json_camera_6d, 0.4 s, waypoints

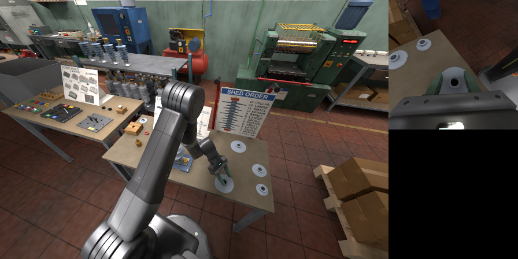R 177 274 719, 50 85 15, -71 50 -50, 52. Base. Head -62 45. Camera 763, 0 -71 -71
{"arm": {"position": [0.177, 0.274, 0.719], "rotation": [0.501, -0.145, -0.853, -0.705, 0.503, -0.499], "gripper": 0.052}, "base": [0.000, 0.000, 0.000], "head": [-1.089, 0.784]}

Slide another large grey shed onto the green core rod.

{"arm": {"position": [0.175, 0.300, 0.746], "rotation": [0.502, -0.146, -0.852, -0.705, 0.501, -0.502], "gripper": 0.052}, "base": [0.000, 0.000, 0.000], "head": [-1.088, 0.784]}
